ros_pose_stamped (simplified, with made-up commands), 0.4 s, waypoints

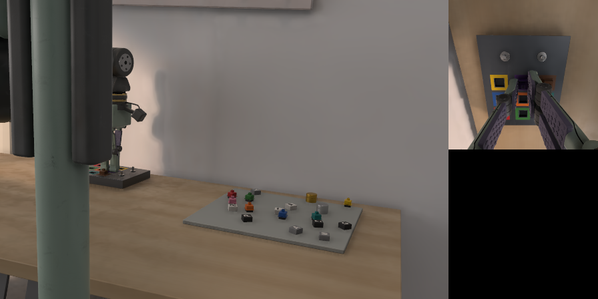R 811 237 762, -1 0 -100, -100 4 0, 14. Base. Camera -241 -390 1027, 94 30 -18, 32 -95 6
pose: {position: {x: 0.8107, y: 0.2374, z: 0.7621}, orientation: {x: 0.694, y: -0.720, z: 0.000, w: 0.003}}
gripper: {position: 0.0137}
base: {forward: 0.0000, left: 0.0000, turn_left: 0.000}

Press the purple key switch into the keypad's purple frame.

pose: {position: {x: 0.8116, y: 0.2379, z: 0.7641}, orientation: {x: 0.694, y: -0.720, z: 0.000, w: 0.002}}
gripper: {position: 0.0249}
base: {forward: -0.0004, left: -0.0001, turn_left: 0.000}
